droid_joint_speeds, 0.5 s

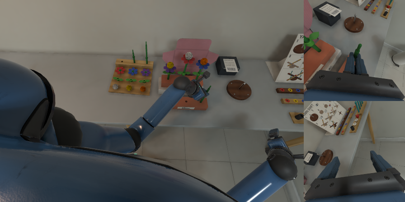R joints 30 -15 128 0 -58 -158, 454 -432 961, 71 -41 -57, -65 -70 -30, 94. L joints -22 14 97 21 -68 153, 590 -75 943, 48 -56 -67, -76 -65 0, 8. Torso joints 695. Base. Camera 92 25 1604, 45 19 -87, 39 -92 0

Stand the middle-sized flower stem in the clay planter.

[0.00, 0.00, 0.00, 0.00, 0.00, 0.00, 0.00, 0.00, -0.02, -0.06, 0.02, 0.08, -0.04, 1.00, 0.000, 0.000, 0.000, 0.000]
